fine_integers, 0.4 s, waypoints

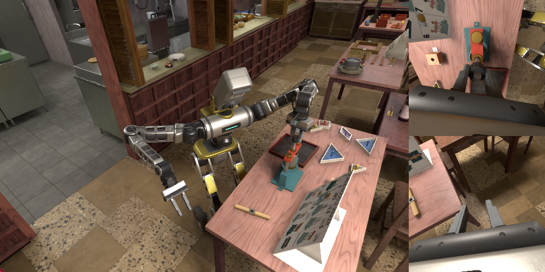R 393 -402 114, 76 13 -64, 17 -99 0, 38. L 377 206 278, 1 0 -100, -98 -22 -1, 31. Base. Camera 1043 -550 1009, -74 31 -60, 42 90 -6
39285,-40222,11432,-27731,-2425,-12967,3786,37699,20569,27815,-24469,19565,-77,3107,0,0,0

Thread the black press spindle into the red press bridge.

39293,-40212,11394,-27734,-2425,-12959,3786,37721,20618,27820,-28974,11945,-57,2115,1,-3,2
